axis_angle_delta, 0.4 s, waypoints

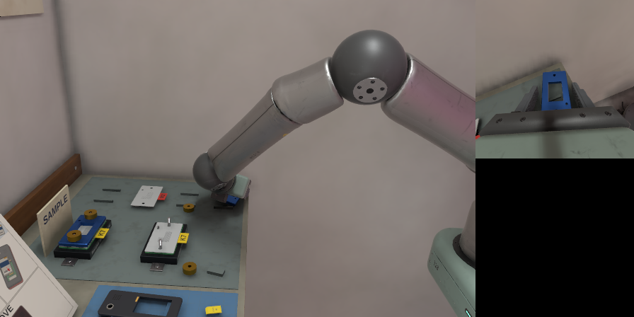R 559 -259 886, -14 -81 -57, -95 27 -14, 67. Base. Camera 523 627 1337, 2 -92 -38, -100 -4 4

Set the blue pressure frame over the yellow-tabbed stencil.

position: 0.0 0.0 -0.2; gripper: 4.8
base: 0.0 0.1 0.0
